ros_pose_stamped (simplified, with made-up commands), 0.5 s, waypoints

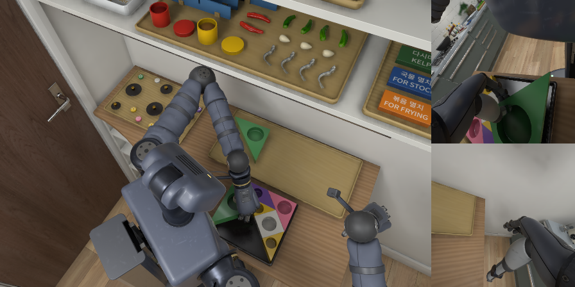R 492 -260 1077, 0 0 -100, 100 0 0, 96, tips 15 -12 123, 21 106 124, 4 106 125, -13 107 122, -28 104 102. L 255 -2 916, 0 0 -100, 29 96 0, 7, tips 16 -33 124, 24 -55 125, 8 -55 125, -10 -43 56, -22 -42 51. Base. Camera 1 -294 2043, 26 44 -86, 84 -55 -3
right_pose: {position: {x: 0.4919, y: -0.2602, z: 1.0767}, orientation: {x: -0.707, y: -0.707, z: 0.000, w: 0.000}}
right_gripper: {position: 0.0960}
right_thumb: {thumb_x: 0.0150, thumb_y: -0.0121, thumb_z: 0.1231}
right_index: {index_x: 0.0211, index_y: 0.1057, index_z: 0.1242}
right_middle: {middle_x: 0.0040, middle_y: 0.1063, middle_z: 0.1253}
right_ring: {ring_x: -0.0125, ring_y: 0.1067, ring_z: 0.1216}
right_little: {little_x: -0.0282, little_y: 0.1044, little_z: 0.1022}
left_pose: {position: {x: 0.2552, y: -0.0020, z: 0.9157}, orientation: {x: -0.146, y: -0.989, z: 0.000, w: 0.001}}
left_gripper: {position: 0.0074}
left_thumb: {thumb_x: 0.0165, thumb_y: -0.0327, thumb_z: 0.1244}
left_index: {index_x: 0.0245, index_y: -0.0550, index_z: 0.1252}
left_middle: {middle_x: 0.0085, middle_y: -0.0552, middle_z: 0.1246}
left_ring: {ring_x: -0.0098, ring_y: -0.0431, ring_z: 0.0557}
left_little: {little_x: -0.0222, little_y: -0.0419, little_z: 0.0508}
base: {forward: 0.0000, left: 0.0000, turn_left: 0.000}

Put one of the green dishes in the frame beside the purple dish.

right_pose: {position: {x: 0.4914, y: -0.2600, z: 1.0770}, orientation: {x: -0.707, y: -0.707, z: 0.000, w: 0.000}}
right_thumb: {thumb_x: 0.0149, thumb_y: -0.0120, thumb_z: 0.1231}
left_pose: {position: {x: 0.2507, y: -0.0049, z: 0.8882}, orientation: {x: -0.146, y: -0.988, z: -0.054, w: 0.001}}
left_gripper: {position: 0.0000}
left_thumb: {thumb_x: 0.0207, thumb_y: -0.0648, thumb_z: 0.1103}
left_index: {index_x: 0.0205, index_y: -0.0399, index_z: 0.1185}
left_middle: {middle_x: 0.0051, middle_y: -0.0421, middle_z: 0.1170}
left_ring: {ring_x: -0.0099, ring_y: -0.0433, ring_z: 0.0556}
left_little: {little_x: -0.0219, little_y: -0.0420, little_z: 0.0508}
base: {forward: -0.0002, left: 0.0000, turn_left: 0.000}
